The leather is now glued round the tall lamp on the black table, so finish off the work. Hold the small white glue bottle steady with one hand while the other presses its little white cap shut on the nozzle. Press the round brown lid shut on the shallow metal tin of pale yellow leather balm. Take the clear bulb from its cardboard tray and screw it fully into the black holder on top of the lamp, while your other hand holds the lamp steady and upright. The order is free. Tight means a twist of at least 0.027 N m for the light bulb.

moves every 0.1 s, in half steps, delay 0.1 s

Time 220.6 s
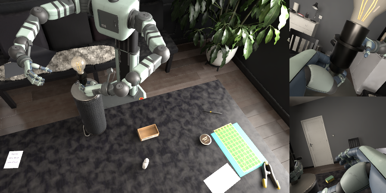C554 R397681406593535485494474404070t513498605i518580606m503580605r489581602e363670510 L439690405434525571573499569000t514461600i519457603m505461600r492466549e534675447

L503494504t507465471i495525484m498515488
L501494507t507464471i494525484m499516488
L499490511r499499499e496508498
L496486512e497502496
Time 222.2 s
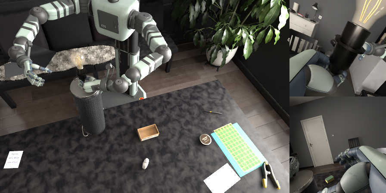C554 R397682406593535485494474404070t513498605i518580606m503580605r489581602e362670511 L438685407434526570573499569000t513460600i519458603m504462600r491464546e536674448

hold
L500482509493500501500
L500480509
L500478509
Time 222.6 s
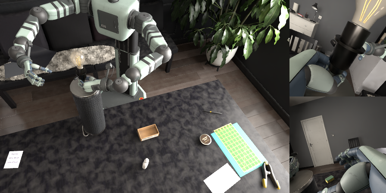C554 R397682406593535485494474404070t513498605i518580606m503580605r489581602e362670511 L438685408434526570573499569000t513460600i519458603m504462600r491464546e537673448

hold
hold
hold
L507482508
L512478511496498500500
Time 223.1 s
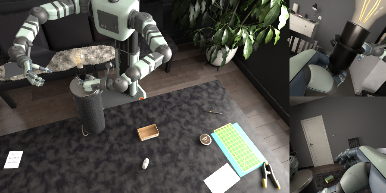C554 R397682406593535485494474404070t513498605i518580606m503580605r489581602e362670511 L438684408434526570573499569000t513460600i519458603m504462600r491464546e537673448

L520474514
L528472516493496501500
L536470518493494501500
L544470520496492500500
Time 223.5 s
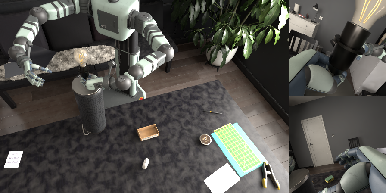C554 R397682406593535485494474404070t513498605i518580606m503580605r489581602e362670511 L442682409433526569572499570000t513460600i519458603m504462600r491464546e541673450

L551472524496492500500
L559474526496492500500
L566474529495492502500
L573476533495490502500
